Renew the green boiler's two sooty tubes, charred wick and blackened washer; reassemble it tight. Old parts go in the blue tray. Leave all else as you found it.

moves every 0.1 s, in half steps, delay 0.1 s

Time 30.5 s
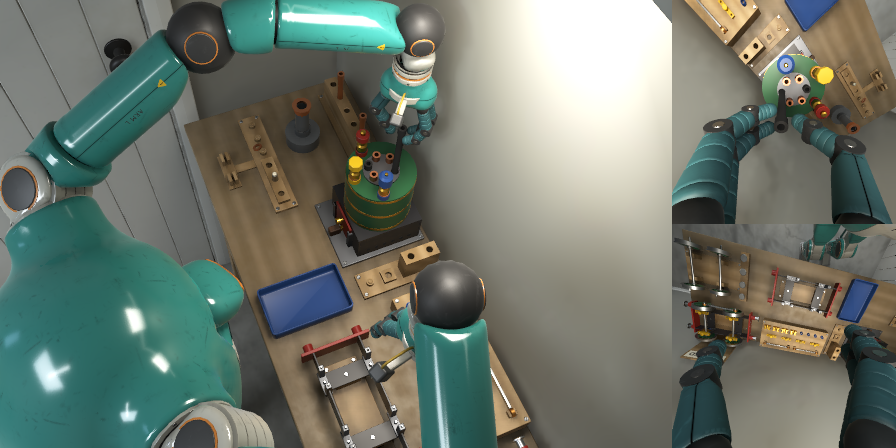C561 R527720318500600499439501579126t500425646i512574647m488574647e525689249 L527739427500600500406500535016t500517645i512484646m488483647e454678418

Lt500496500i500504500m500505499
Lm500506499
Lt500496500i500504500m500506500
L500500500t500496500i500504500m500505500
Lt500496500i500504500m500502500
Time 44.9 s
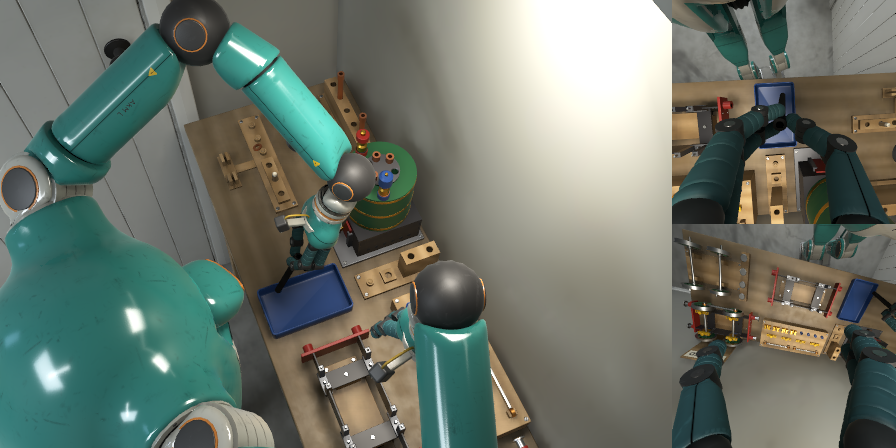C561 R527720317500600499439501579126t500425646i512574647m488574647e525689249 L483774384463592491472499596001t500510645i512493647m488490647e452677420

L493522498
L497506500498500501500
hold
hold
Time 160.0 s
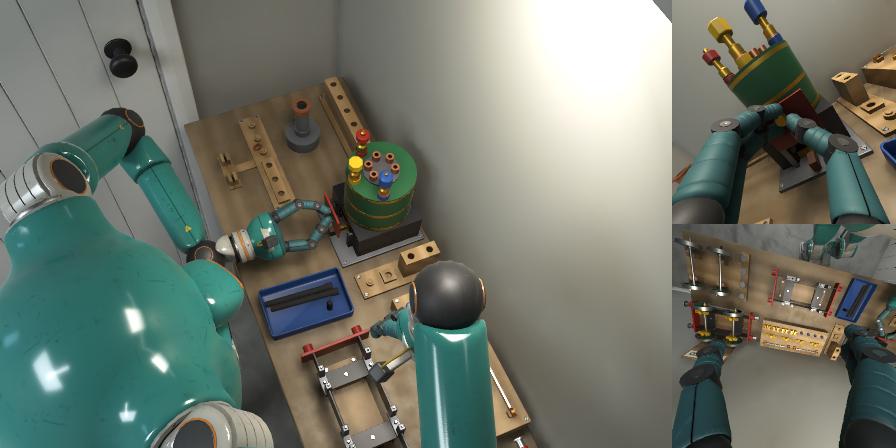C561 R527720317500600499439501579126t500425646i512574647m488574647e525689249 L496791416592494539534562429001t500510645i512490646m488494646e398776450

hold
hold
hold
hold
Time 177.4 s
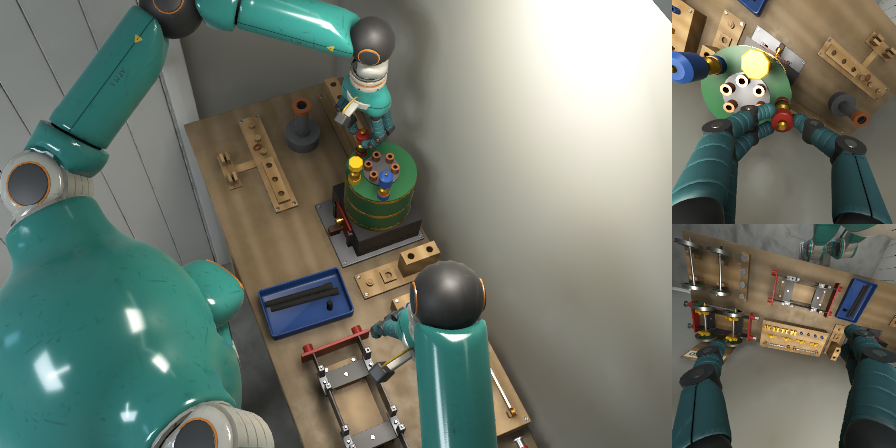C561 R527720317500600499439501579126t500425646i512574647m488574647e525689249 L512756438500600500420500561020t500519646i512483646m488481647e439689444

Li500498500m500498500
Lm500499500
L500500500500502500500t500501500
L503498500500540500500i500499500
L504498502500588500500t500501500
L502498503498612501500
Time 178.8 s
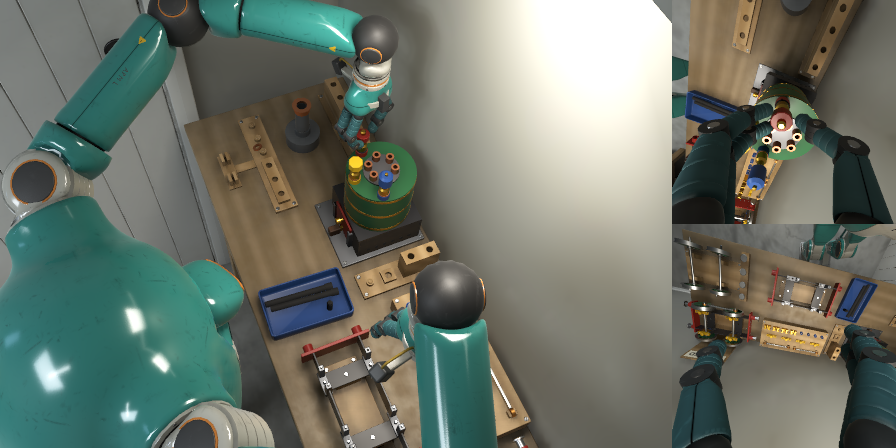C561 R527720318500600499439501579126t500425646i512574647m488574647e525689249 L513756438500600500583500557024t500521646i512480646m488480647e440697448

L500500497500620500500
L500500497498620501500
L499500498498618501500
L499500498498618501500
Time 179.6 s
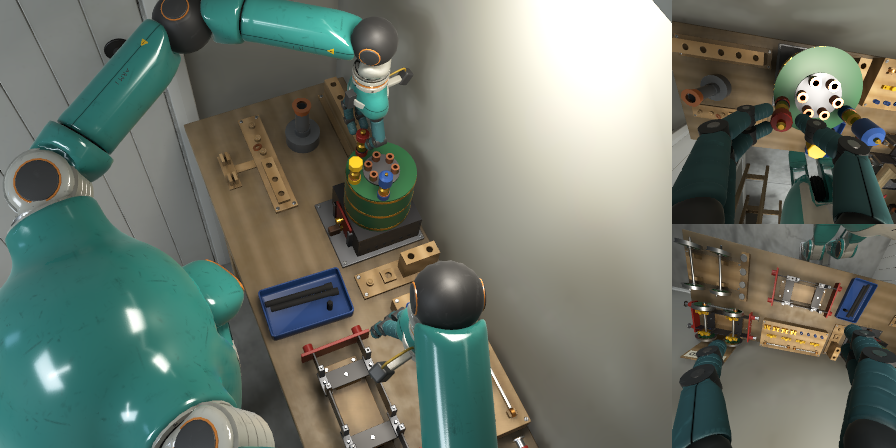C561 R527720317500600499439501579126t500425646i512574647m488574647e525689249 L513756437500600500536500407024t500521646i512480646m488480647e440702450

L498502501498618501500
L498500501498618501500
L498500501497616500500t500497500i500502501m500503500
L500500500497580500500t500494500i500504501m500505500
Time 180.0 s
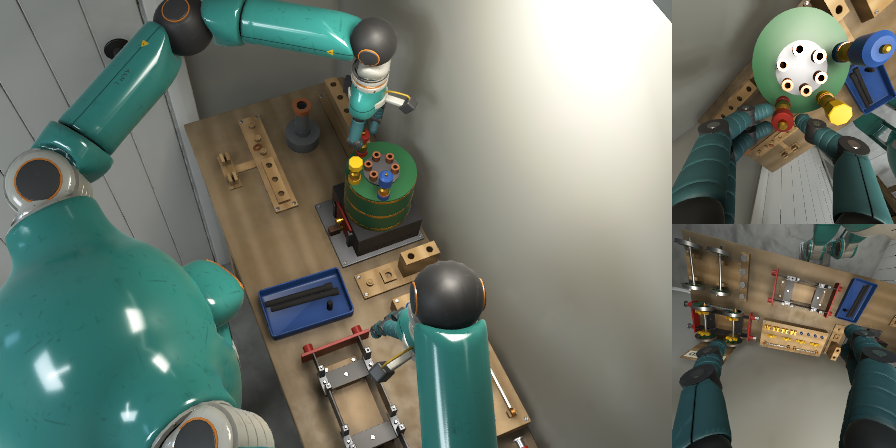C561 R527720317500600499439501579126t500425646i512574647m488574647e525689249 L513756438500600500450500413024t500521646i512480646m488480647e440705450

L500500500500532500500i500505500m500505500
Lt500499500i500506500m500505500
Lt500496499i500503499m500503499
Lt500487495i500509497m500509497
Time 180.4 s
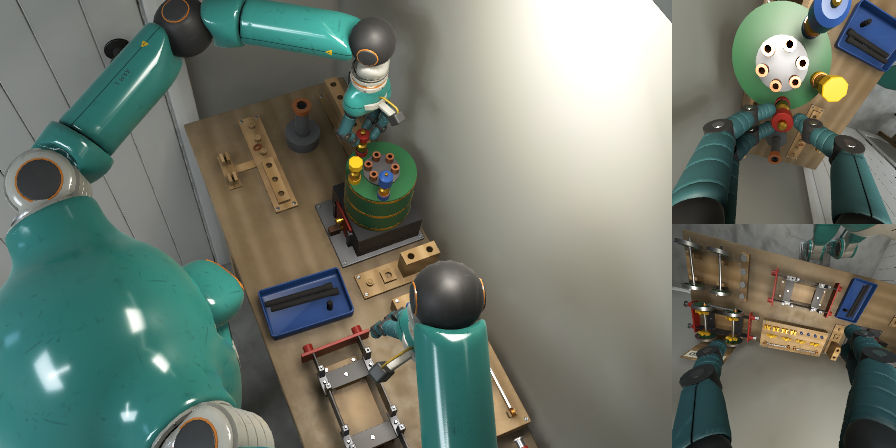C561 R527720317500600499439501579126t500425646i512574647m488574647e525689249 L512756438500600500423500437018t500518646i512483647m488483647e440706451

Lt500478490i500515493m500515493
Lt500475487i500518492m500518492
L501500502500496500500t500477488
L501498502500458500500t500476489m500519493
L503498500502412499500e499486496
L503498500502388499500m500519492
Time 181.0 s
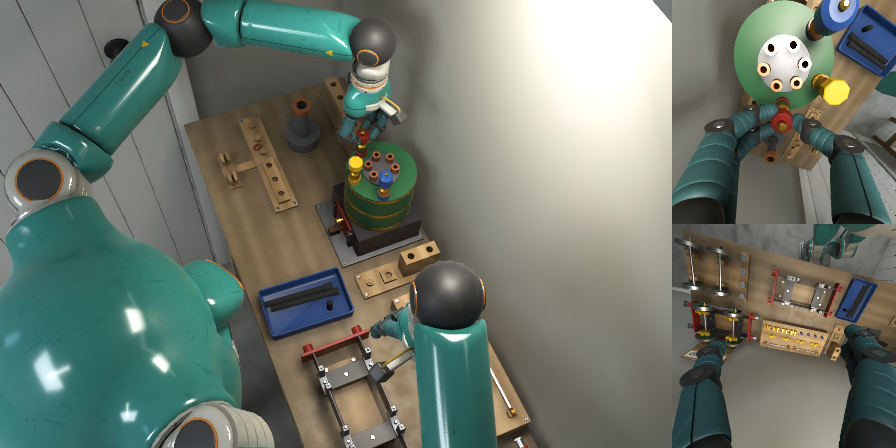C561 R526720317500600499439501579126t500425646i512574647m488574647e525689249 L512756437500600500432500427014t500516645i512485646m488484646e440706450

L503498500502382499500
L503498500502380499500
L501498502502380499500
L501498502500382500500
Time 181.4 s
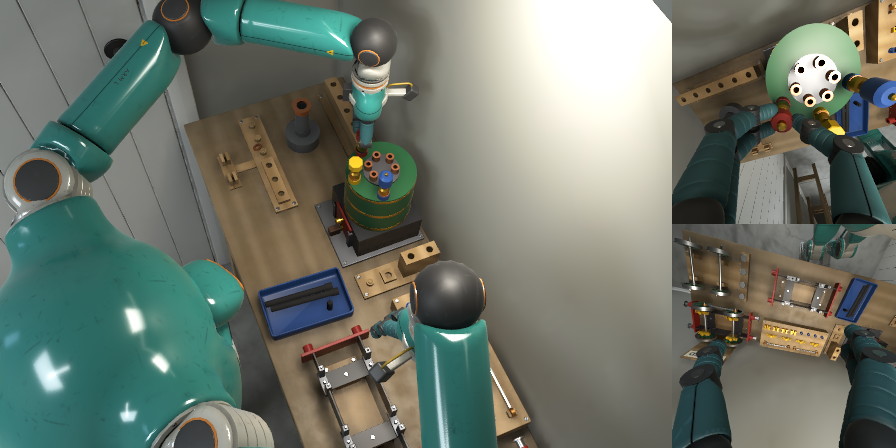C561 R527720317500600499439501579126t500425646i512574647m488574647e525689249 L513756437500600500512500401014t500516645i512485646m488484647e440703450

L501498502500382500500e501482494
L501498502503380500500
L501498502503380500500
L501498502502380499500
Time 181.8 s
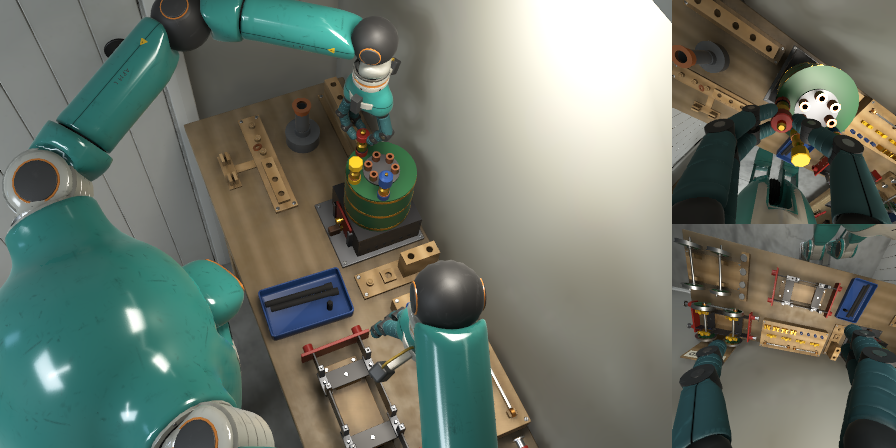C561 R527720318500600499439501579126t500425646i512574647m488574647e525689249 L513756438500600499578500437014t500516645i512485646m488484647e440700449

L500498500502382499500
L500498500502382499500
L500498500502382499500e499482493
L500498500502380499500
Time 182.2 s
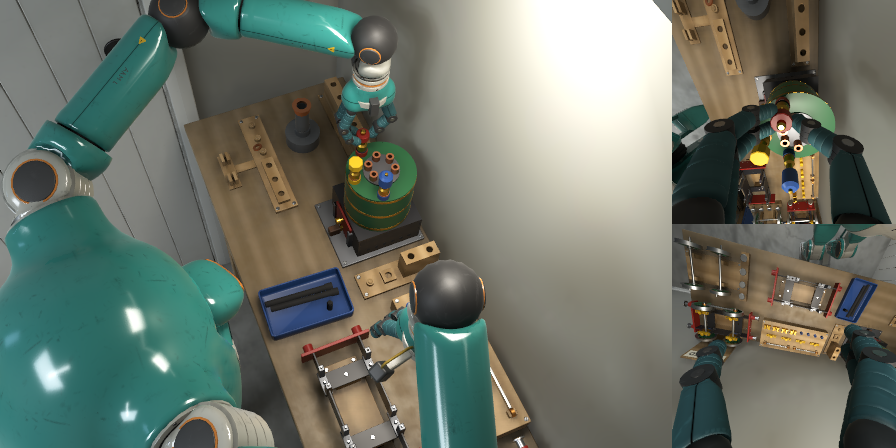C561 R526720318500600499439501579126t500425646i512574647m488574647e525689249 L513756438500600500594500533014t500515645i512485646m488484647e439698448

L500498500500382500500
L500498500500382500500
L500498500503380500500
L500498500503380500500e501478489
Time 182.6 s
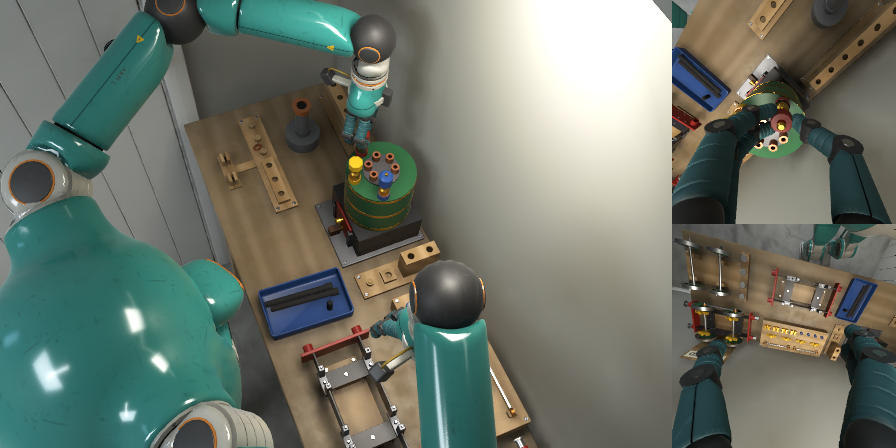C561 R526720318500600499439501579126t500425646i512574647m488574647e525689249 L513756438500600500533500594014t500515645i512485646m488484647e439695447

L502498499502380499500
L502498499502380499500
L502498499502384499500
L503498500502422499500
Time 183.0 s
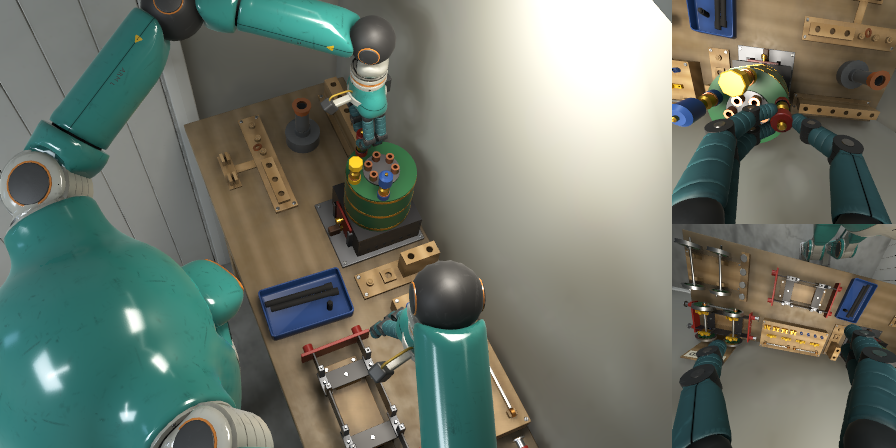C561 R526720317500600499439501579126t500425646i512574647m488574647e525689249 L512756438500600500446500584014t500516646i512485646m488484647e439691445

L503498500500468500500
hold
hold
L500500500500500500500
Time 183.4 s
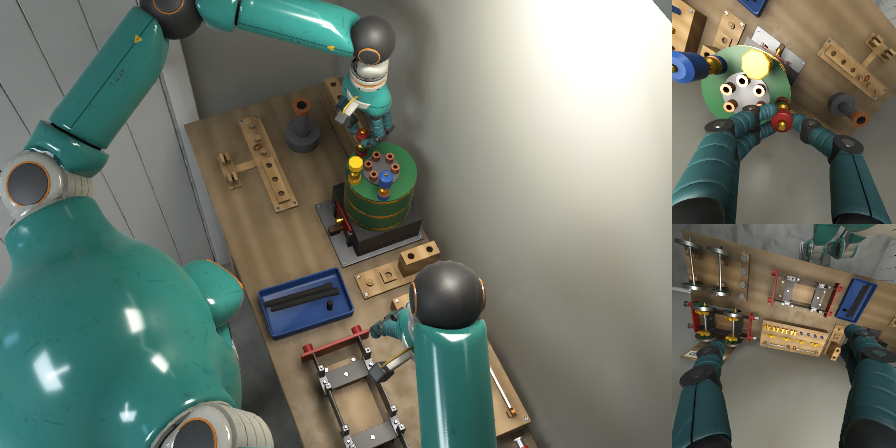C561 R526720317500600499439501579126t500425646i512574647m488574647e525689249 L512756438500600500420500560014t500516646i512485646m488484647e439689444

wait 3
Lt500483493i500512496m500514495
Lt500495498i500504499m500504499
Lt500501500i500499500m500499500
Lt500502500i500498500m500498500
Lt500503500i500497500m500497500
Lt500503500i500496500m500496500
hold
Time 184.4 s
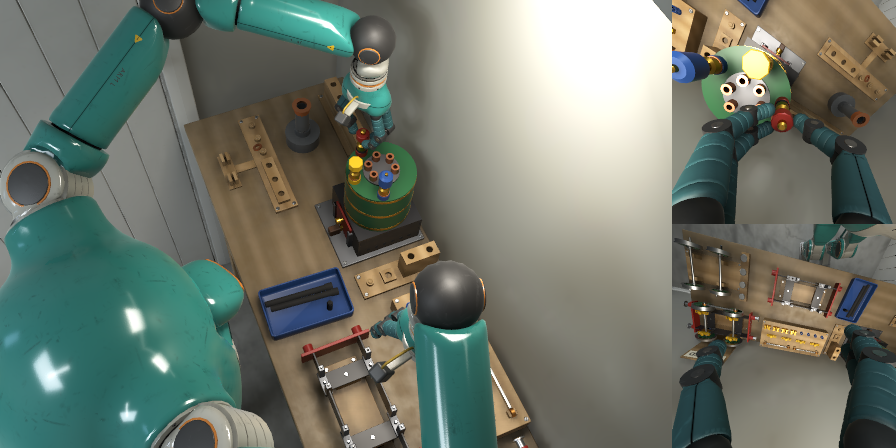C561 R527720317500600499439501579126t500425646i512574647m488574647e525689249 L512756438500600500420500560020t500519646i512482647m488482647e439689444

Lt500502500m500499500
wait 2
L500500500500512500500
L503498500500556500500
L504498502500598500500
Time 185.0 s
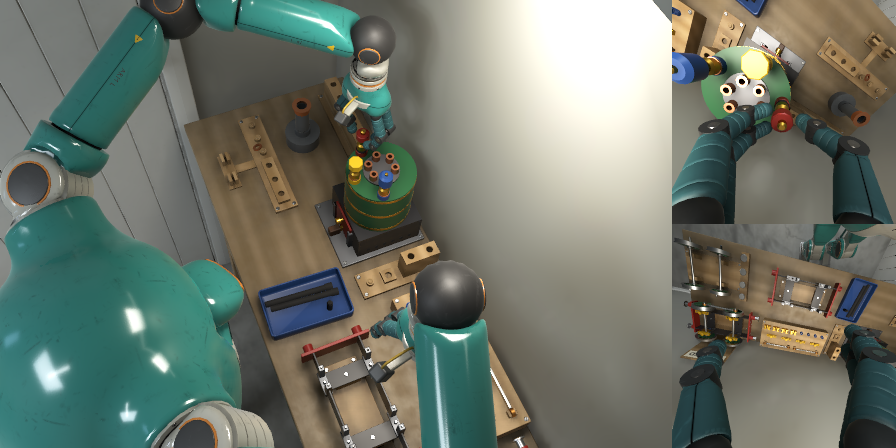C561 R527720317500600499439501579126t500425646i512574647m488574647e525689249 L512756438500600500422500563025t500522646i512479647m488479647e439689444

L502500503498614501500
L501500502498618501500
L501500502498620501500
L502500499497620500500
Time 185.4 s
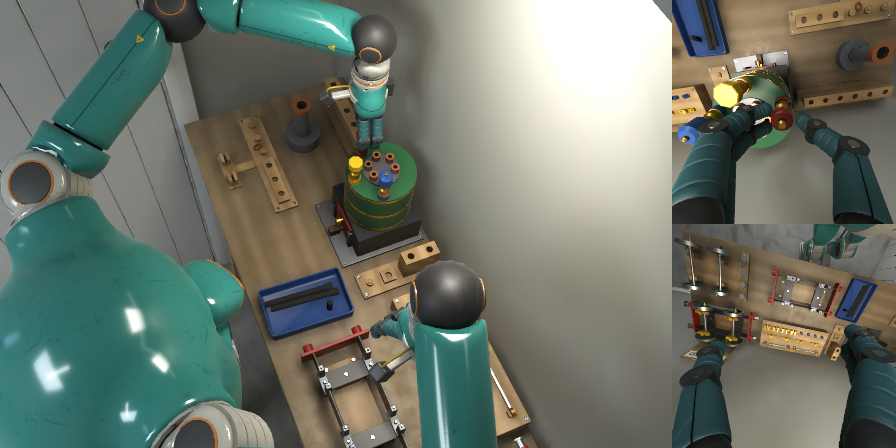C561 R527720318500600499439501579126t500425646i512574647m488574647e525689249 L513756438500600500492500600025t500522646i512479647m488479647e439693446

L502502499498620501500
L502500499500618500500
L502500499498618501500e501508502
L502500499498618501500
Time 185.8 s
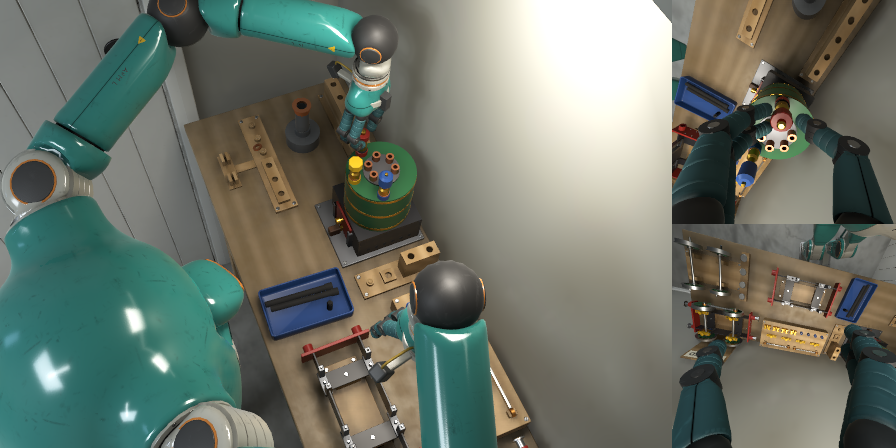C561 R527720317500600499439501579126t500425646i512574647m488574647e525689249 L513756438500600500573500568025t500522646i512479647m488479647e439697448

L500500497498618501500
L500502497497618500500
L500500497497620500500
L499500498498620501500
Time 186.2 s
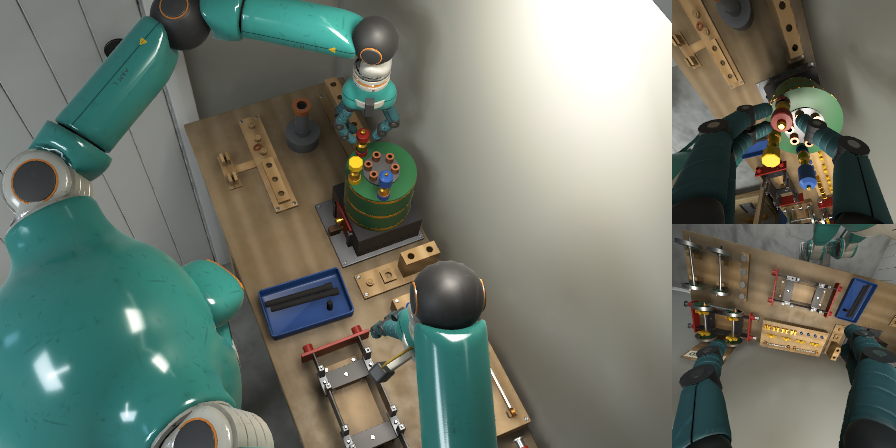C561 R527720317500600499439501579126t500425646i512574647m488574647e525689249 L513756438500600500599500486025t500522646i512479647m488479647e440700448

L499500498500620500500
L499500498499620498500
L497500500498618501500
L497500500498618501500e501504502
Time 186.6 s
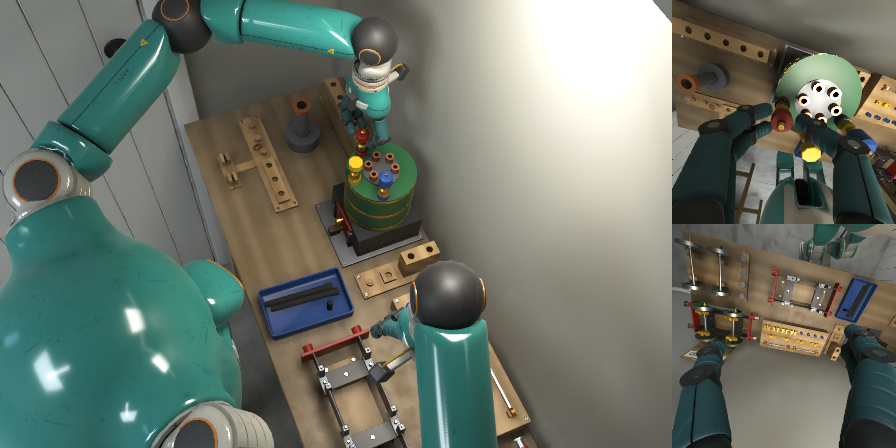C561 R527720317500600499439501579126t500425646i512574647m488574647e525689249 L513756437500600500550500414025t500522646i512479647m488479647e440703449

L499500498498620501500
L499500498498618501500
L498500501498618501500
L498502501497608500500t500493500i500506500m500506500
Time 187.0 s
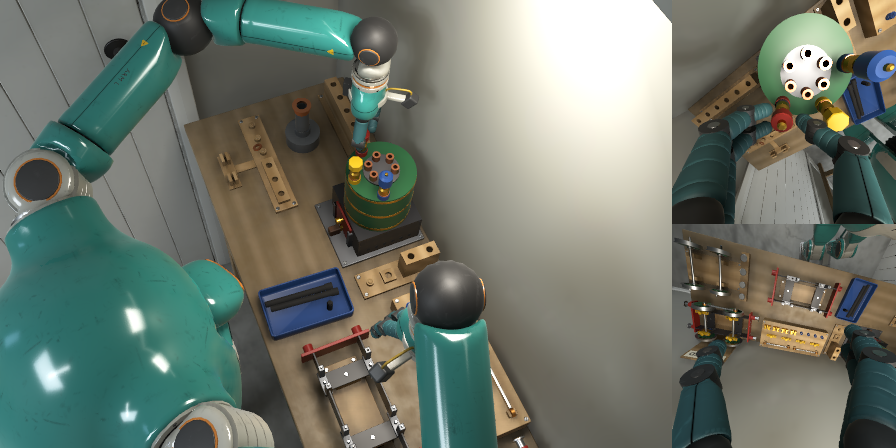C561 R527720317500600499439501579126t500425646i512574647m488574647e525689249 L513756437500600500464500407025t500522646i512479647m488479647e440704450

L500500500499564498500
L500500500500522500500t500493500i500506500m500506500
Lt500499499i500506499m500501499
Lt500492497i500505498m500506498
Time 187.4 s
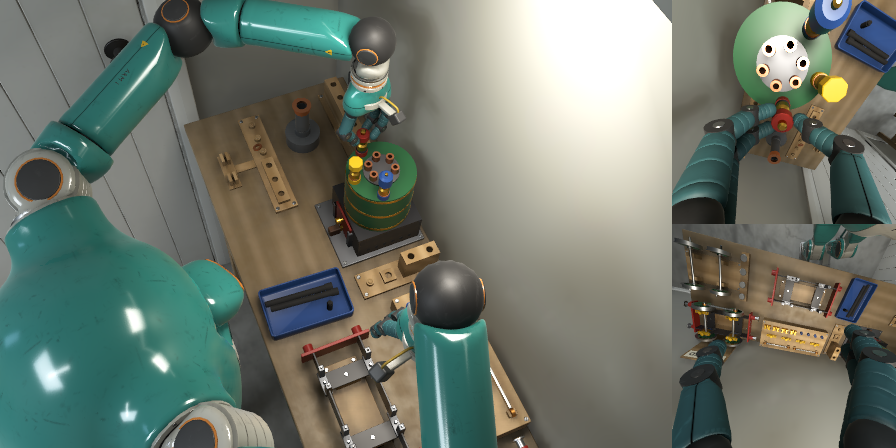C561 R526720317500600499439501579126t500425646i512574647m488574647e525689249 L512756437500600500423500436018t500518647i512484647m488482648e440706450

Lt500483493i500511496m500513495
Lt500476489i500515493m500518493
Lt500481491i500512495m500515494
L501498502500488500500
L501498502500444500500t500482492
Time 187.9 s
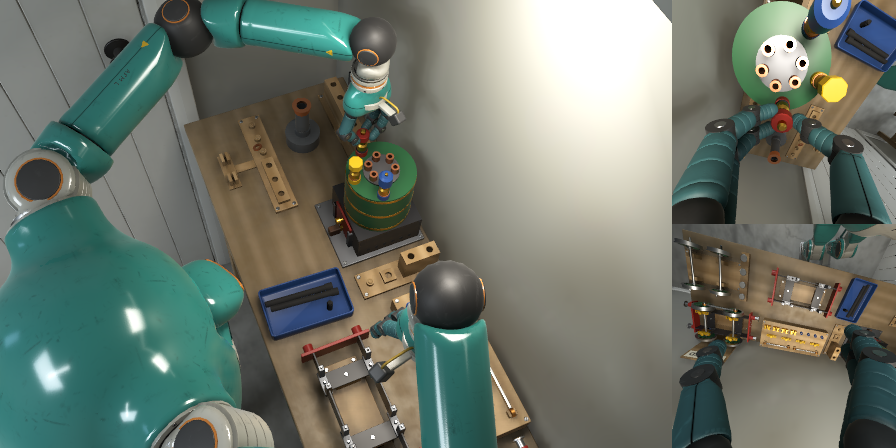C561 R526720317500600499439501579126t500425646i512574647m488574647e525689249 L512756437500600500423500436015t500516646i512485647m488483647e440706450

L503498500502402499500
L503498500502386499500e499484496
L503498500502382499500t500481491i500513495m500515494
L501496502503380500500t500478490i500515494m500517493
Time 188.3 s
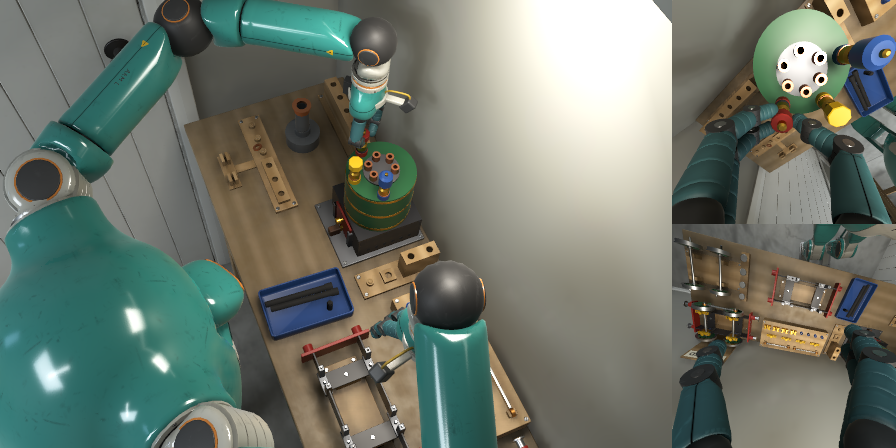C561 R527720317500600499439501579126t500425646i512574647m488574647e525689249 L513756437500600500473500404015t500516646i512485646m488483647e440704450

L501496502503380500500t500476488i500516493m500519492
L501496502502380499500t500475488i500517493m500520492
L501496502502382499500
L501496502502382499500t500476488e499482496
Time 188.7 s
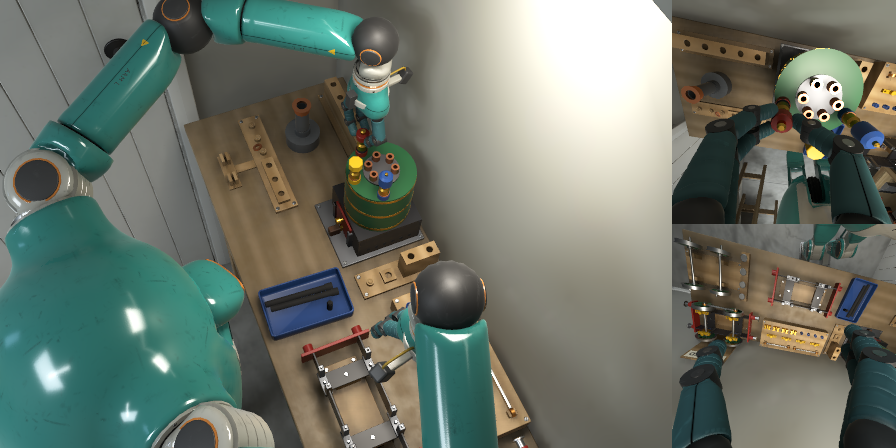C561 R527720317500600499439501579126t500425646i512574647m488574647e525689249 L513756438500600500559500419014t500516646i512486646m488483647e440702449

L500496500502382499500
L500494500502380499500
L498494501502380499500
L500494500502382499500
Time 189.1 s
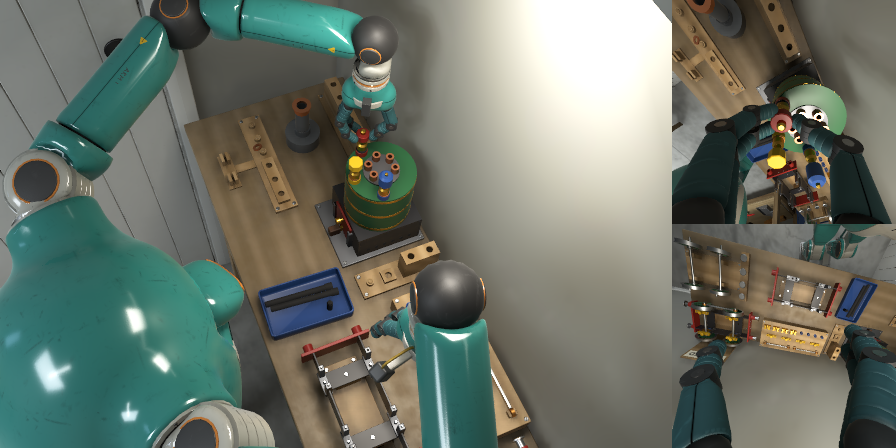C561 R527720318500600499439501579126t500425646i512574647m488574647e525690249 L513756438500600500600500496014t500516646i512485647m488483647e440699449

L500494500502382499500
L500494500502380499500e500480490
L500494500502380499500
L500492500502382499500
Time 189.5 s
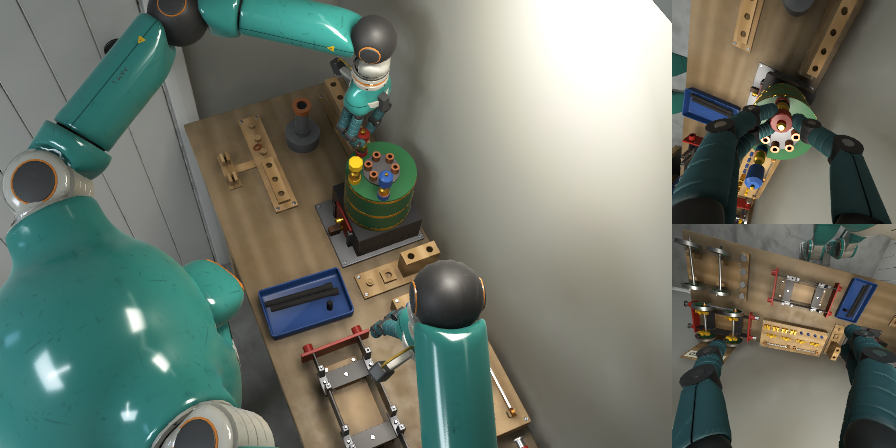C561 R526720318500600499439501579126t500425646i512574647m488574647e525689249 L513756438500600500565500576014t500516646i512485647m488483647e439696448

L500492500502382499500
L502492499502380499500
L502492499502380499500e499476488
L502492499502380499500e500474487
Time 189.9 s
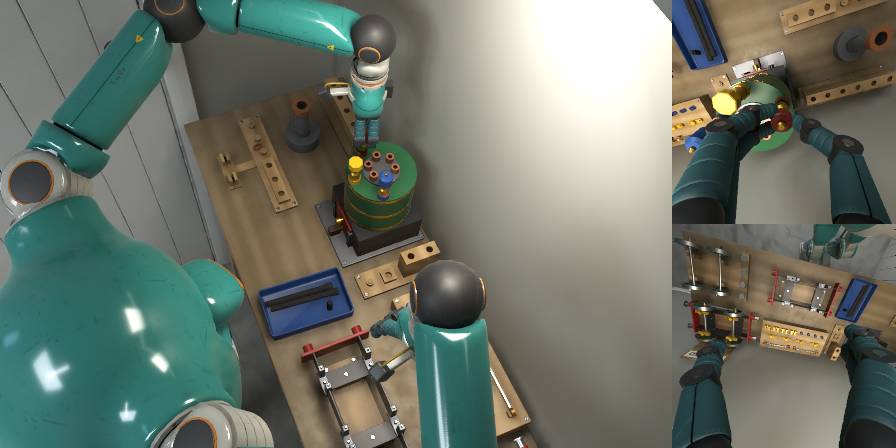C561 R527720318500600499439501579126t500425646i512574647m488574647e525689249 L512756438500600500482500598014t500516646i512485647m488483647e439693446

L502492499502392499500
L503492500502436499500
hold
hold
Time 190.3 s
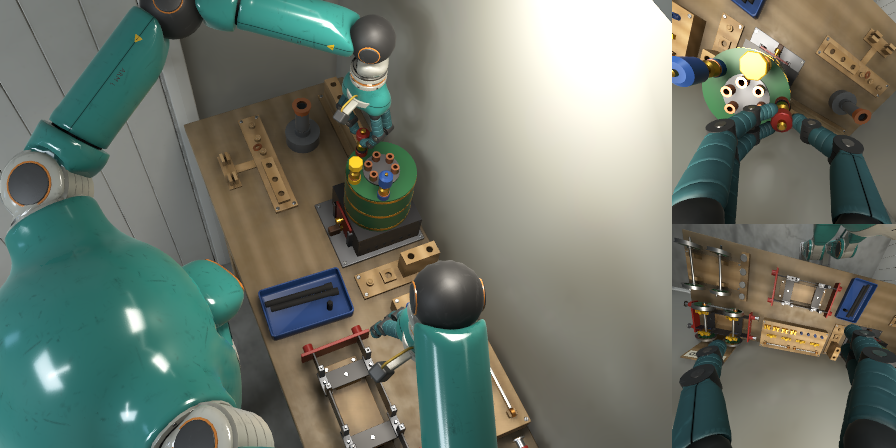C561 R527720318500600499439501579126t500425646i512574647m488574647e525689249 L512756438500600500423500564014t500516646i512485647m488484647e439689444

L500500500500500500500
hold
hold
hold
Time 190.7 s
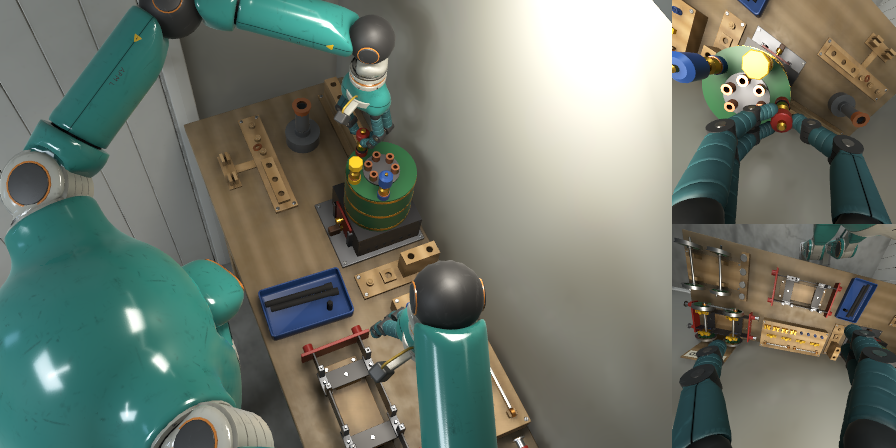C561 R527720318500600499439501579126t500425646i512574647m488574647e525689249 L512756438500600500420500560014t500516646i512485647m488484647e439689445

hold
L500500500500500500500
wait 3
Lt500484493i500512495m500513495
Lt500496499i500503499m500503499
Lt500501500i500499500m500499500
Lt500502500i500498500m500498500
Lt500503500i500497500m500497500
Lt500504500i500495500m500496500
Lt500503499
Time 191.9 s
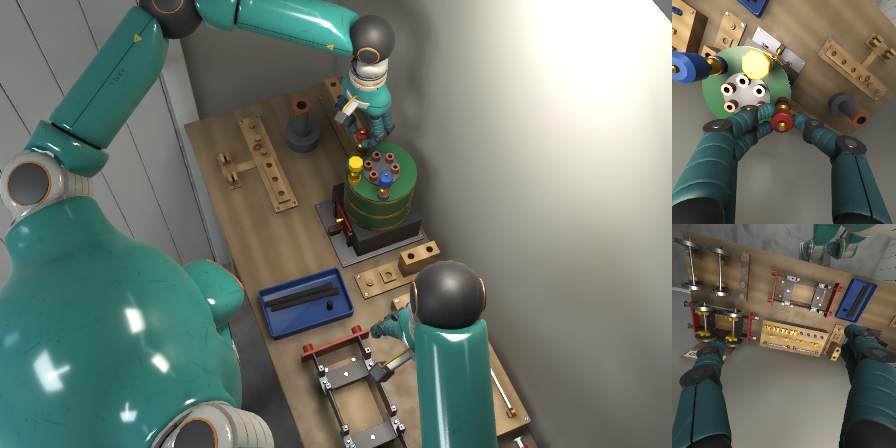C561 R527720317500600499439501579126t500425646i512574647m488574647e525689249 L512756438500600499420500560021t500520646i512482647m488480647e439689445

Lm500499499
Li500499500
Lm500501500
L500498500500516500500
L503498500500560500500
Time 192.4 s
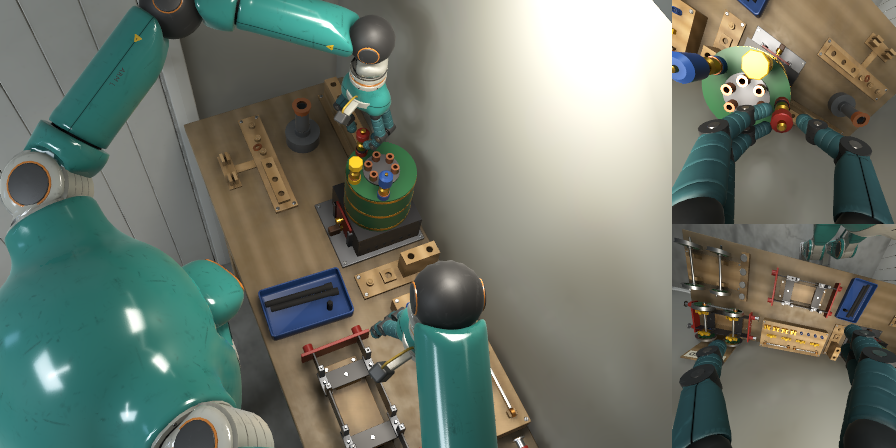C561 R527720317500600499439501579126t500425646i512574647m488574647e525689249 L512756438500600500421500562026t500522645i512479647m488479647e439689445

L504498502500600500500
L504498502498616501500
L502498503498618501500
L503500500500618500500
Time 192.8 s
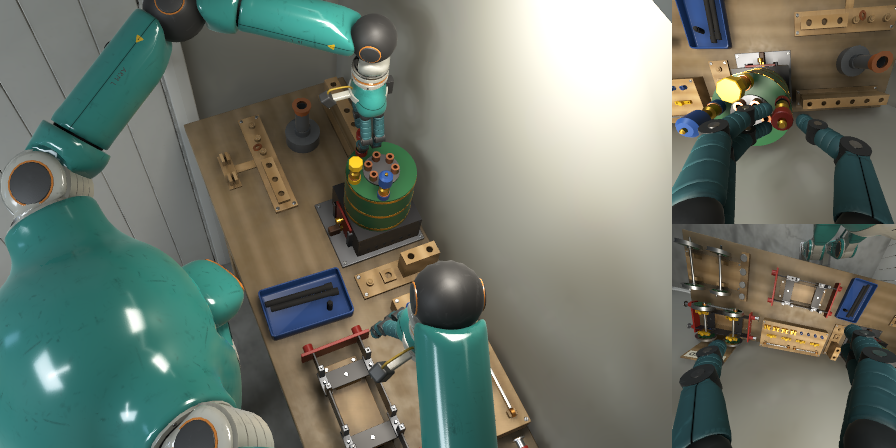C561 R527720318500600499439501579126t500425646i512574647m488574647e525689249 L513755438500600500483500599026t500522645i512479647m488479647e439692446

L502500499500618500500
L500502497498620501500
L502500499498620501500
L502500499498618501500e501508502
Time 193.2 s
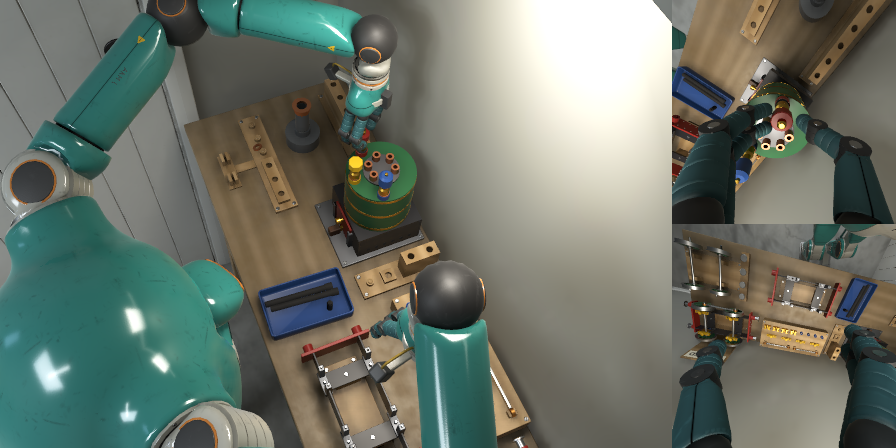C561 R527720317500600499439501579126t500425646i512574647m488574647e525689249 L513756438500600500567500575026t500522645i512479647m488479647e439696447

L500500497498618501500
L500500497498618501500
L500502497498618501500
L502500499497620500500
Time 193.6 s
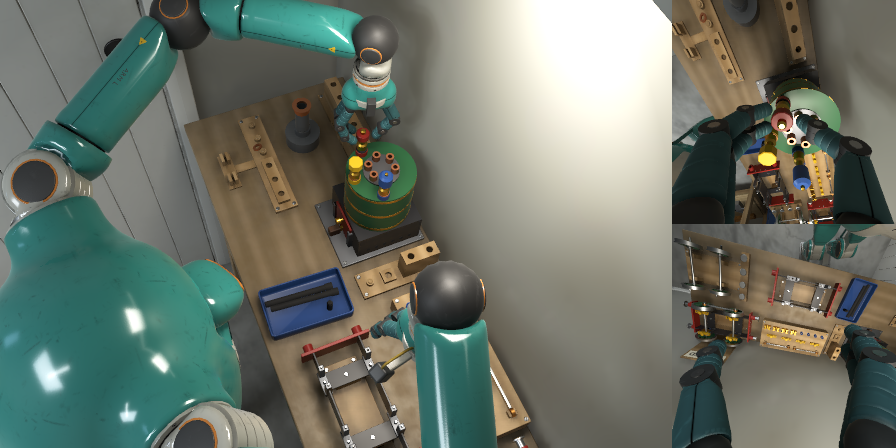C561 R527720317500600499439501579126t500425646i512574647m488574647e525689249 L513756438500600500600500495026t500522645i512479647m488479647e440699448

L499500498497618500500
L499500498500618500500
L499500498500620500500
L499500498498620501500
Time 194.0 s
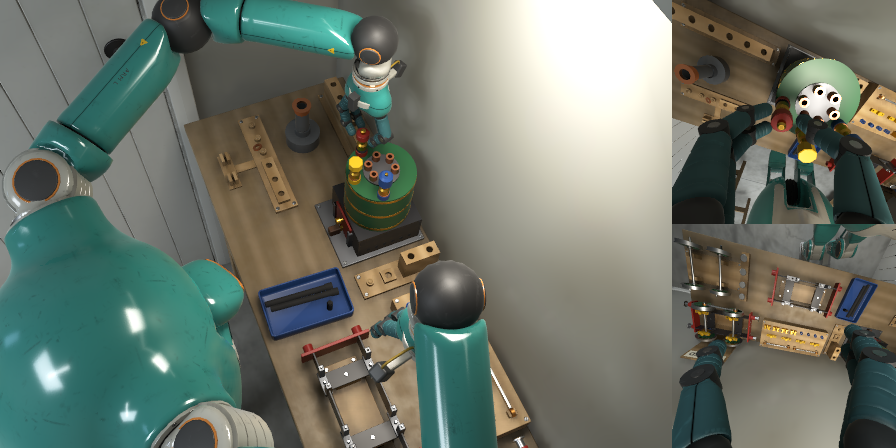C561 R527720317500600499439501579126t500425646i512574647m488574647e525689249 L513755437500600500558500419026t500522645i512479647m488479647e440702449

L497500500498618501500e500504503
L497500500498618501500
L497500500498618501500
L498500501498620501500
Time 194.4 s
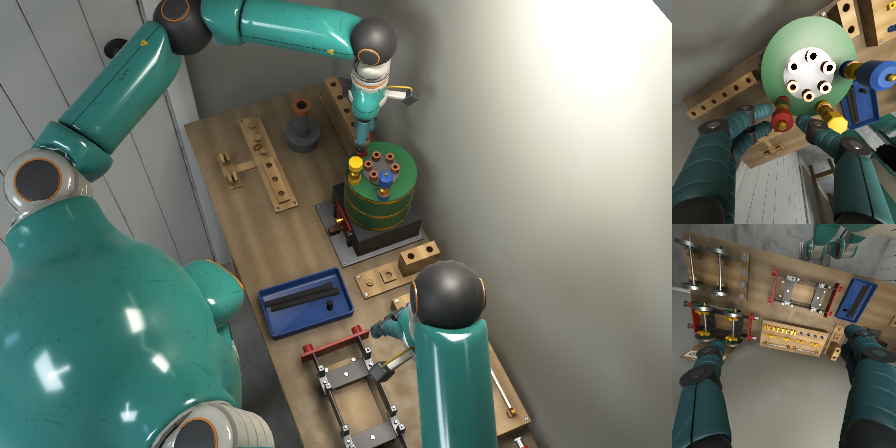C561 R527720318500600499439501579126t500425646i512574647m488574647e525689249 L513755437500600500473500404026t500522645i512479647m488479647e440704450

L498500501497604500500t500496501i500506500m500506500
L500500500497560500500t500496501
Lt500495500i500506500m500506500
Lt500494499i500506499m500501499
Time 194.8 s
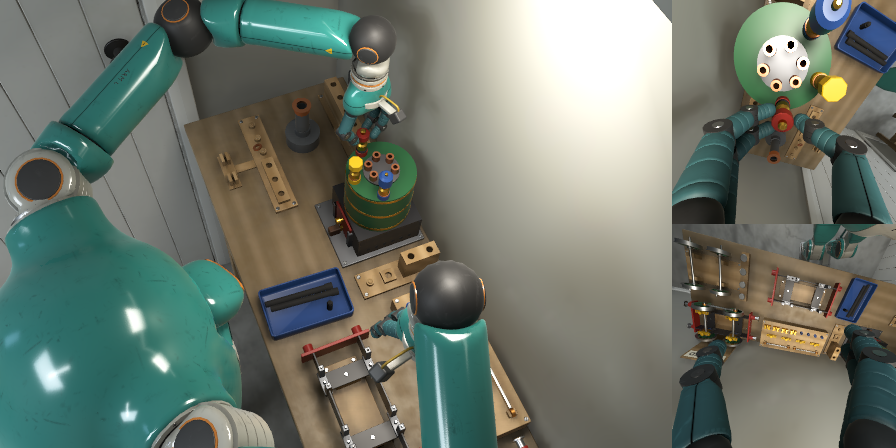C561 R527720318500600499439501579126t500425646i512574647m488574647e525689249 L513755438500600500423500436019t500519646i512483647m488483647e440706451

Lt500493497i500505498m500506498
Lt500485493i500511495m500513495
Lt500480490i500516493m500517493
Lt500484493i500513495m500514495
L500498500502486499500
L500498500503440500500
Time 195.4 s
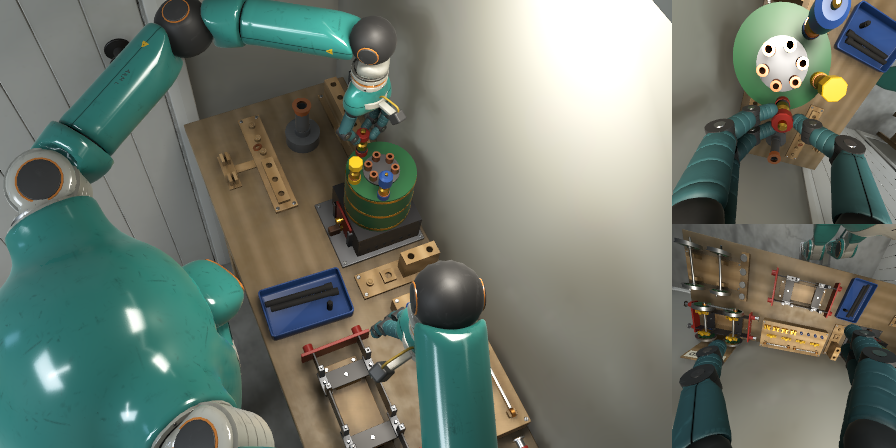C561 R527720318500600499439501579126t500425646i512574647m488574647e525689249 L512756437500600500424500435015t500516645i512485646m488484647e440706451

L502498499501400502500
L502498499500384500500e501484494
L502496499502380499500
L502496499502380499500t500484493i500513495m500514494
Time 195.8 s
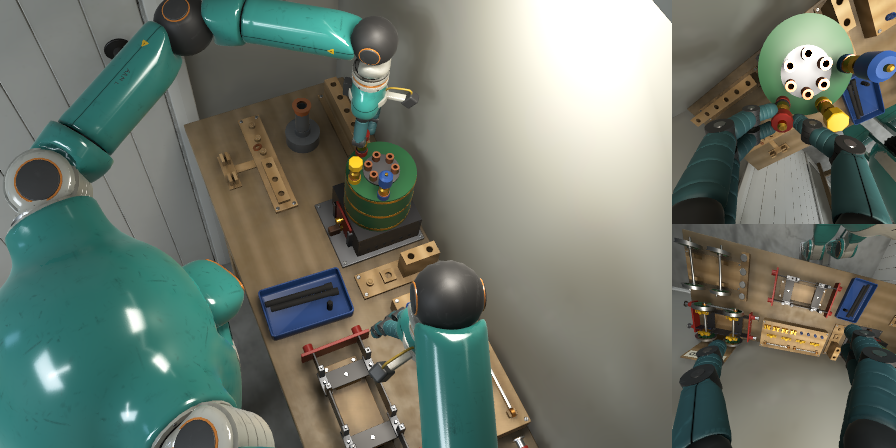C561 R527720318500600499439501579126t500425646i512574647m488574647e525689249 L513756437500600500486500401015t500516645i512485646m488484647e440704450

L503496500502382499500t500482492i500515494m500516493
L501496502502382499500t500479490i500517493m500518492
L501496502502380499500t500478489i500518492m500519492
L501496502502380499500
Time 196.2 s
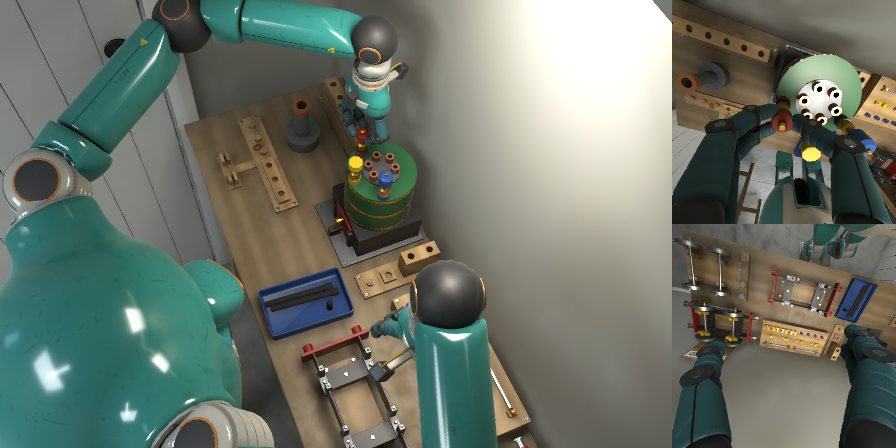C561 R527720318500600499439501579126t500425646i512574647m488574647e525689249 L513756438500600500569500427014t500516645i512485646m488484647e440702449

L500496500502380499500e498478494
L500494500502382499500
L500494500502380499500
L501494502500380500500
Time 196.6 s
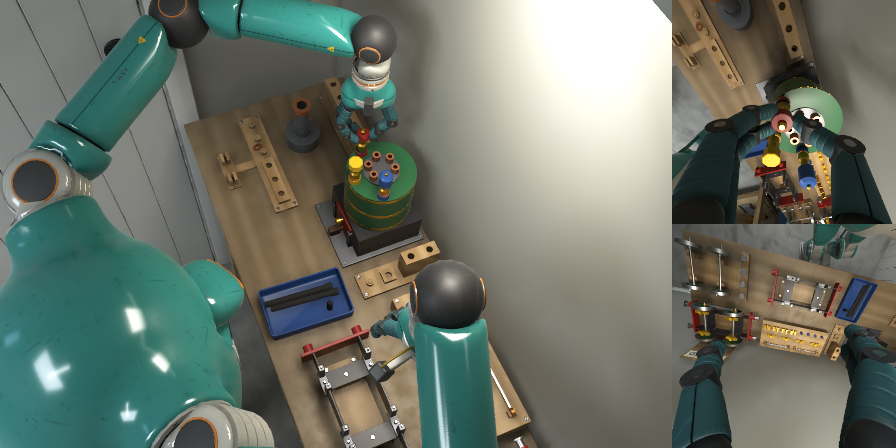C561 R527720318500600499439501579126t500425646i512574647m488574647e525689249 L513756438500600500600500509014t500516645i512485646m488484647e439699448

L500494500500382500500
L500494500503380500500
L500494500503380500500
L500492500502382499500
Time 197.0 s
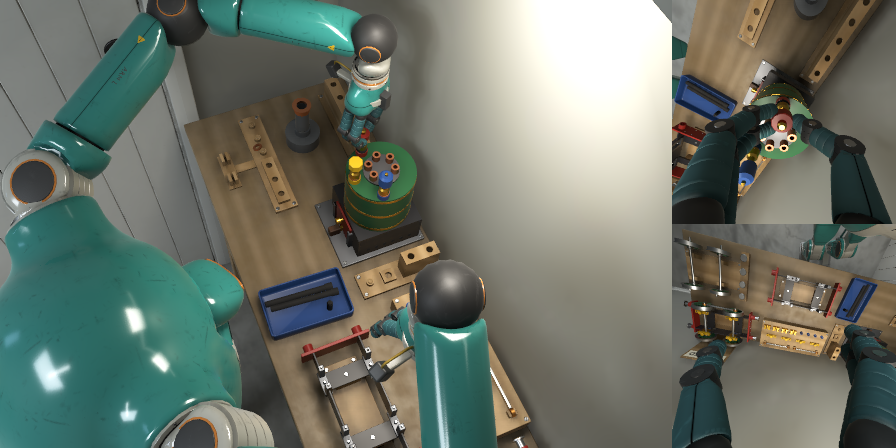C561 R527720318500600499439501579126t500425646i512574647m488574647e525689249 L513755438500600500555500584014t500516645i512485646m488484647e439696448

L500492500502382499500e498478491
L500494500502380499500e499474488
L498502501502380499500
L497500500502382499500
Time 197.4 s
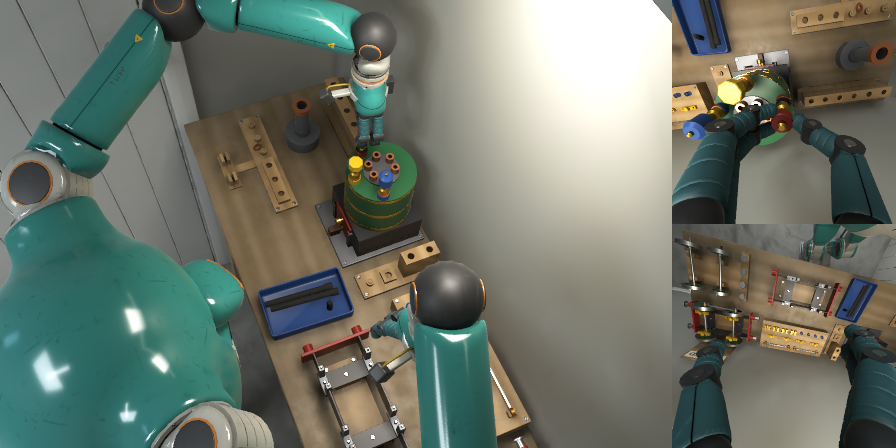C561 R527720317500600499439501579126t500425646i512574647m488574647e525689249 L513754438500600500469500595014t500516645i512485646m488484647e439692446

L497500500500396500500
L500498500500440500500
L500500500
Lt500482493i500515494m500517494
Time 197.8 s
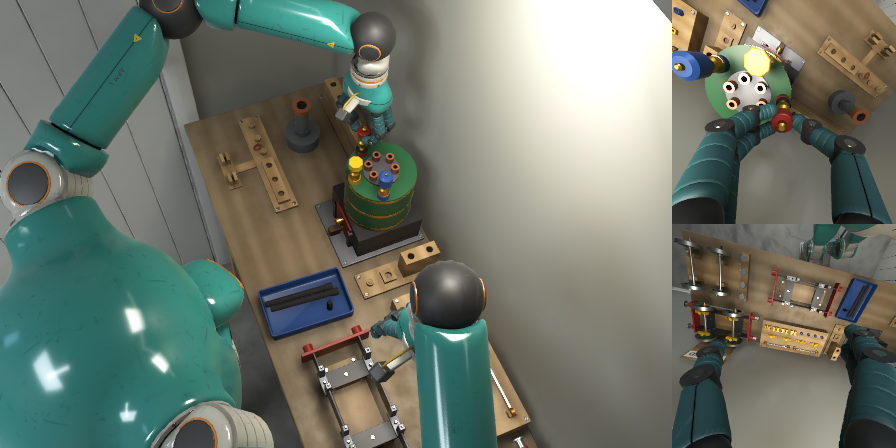C561 R527720317500600499439501579126t500425646i512574647m488574647e525689249 L513754438500600500420500561014t500516645i512485646m488484647e439689444

Lt500486494i500513495m500514494
L500494500
L499480498t500485494
L494470499i500512495m500513495
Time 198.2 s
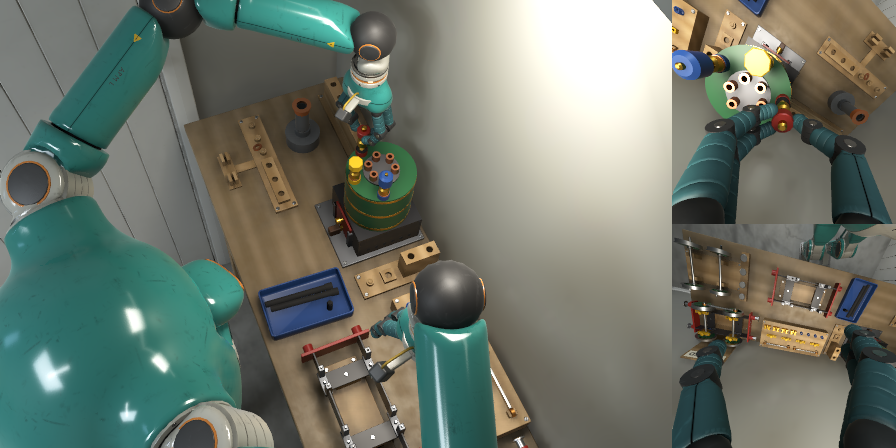C561 R527720318500600499439501579126t500425646i512574647m488574647e525689249 L512754438500600500421500561015t500517645i512485646m488485646e439689444

L484472499500506500500
L469482496500514500500t500484494i500513495m500514495
L447490493500522500500t500481492i500515494m500516494
L428502495500530500500t500479490i500516493m500518492
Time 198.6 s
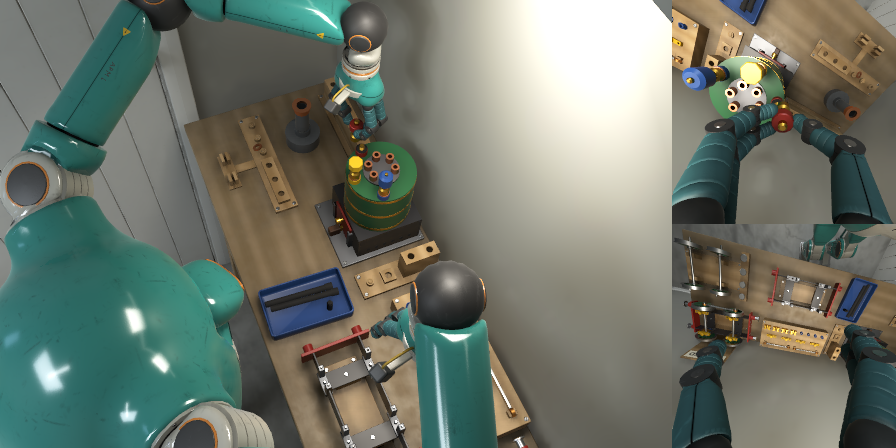C561 R527720317500600499439501579126t500425646i512574647m488574647e525689249 L507749437501600500425500567015t500517645i512485646m488485646e435686445

L418528502498532501500t500478490i500517493m500519492
L424558513500530503500t500480491i500516493m500517493
L451590528500520503500t500484494i500513495m500514495
L477610538t500485494i500512495
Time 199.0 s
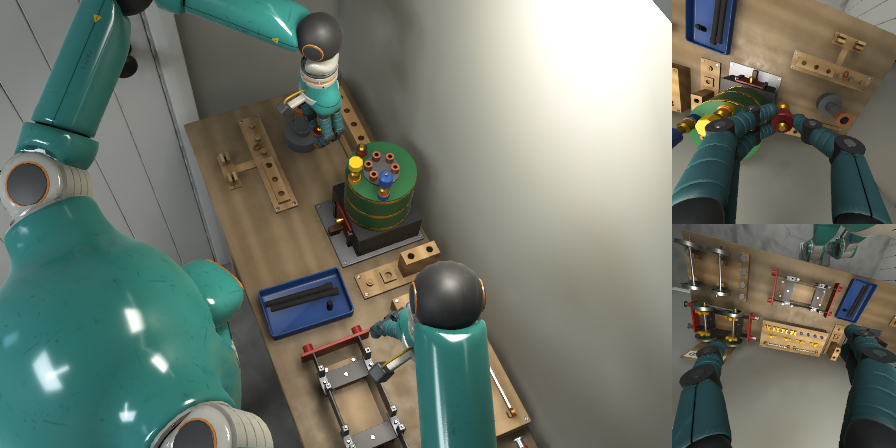C561 R526720317500600499439501579126t500425646i512574647m488574647e525689249 L491758439500600501442500582014t500516645i512485646m488485646e421687453

L486618541500504500500e499548521
L488616540500504500500t500483493i500514495m500515494e503548518
L488612537t500480491i500515494m500517493e507552515
L488604537500502500500t500478490i500517493m500519492e505552514
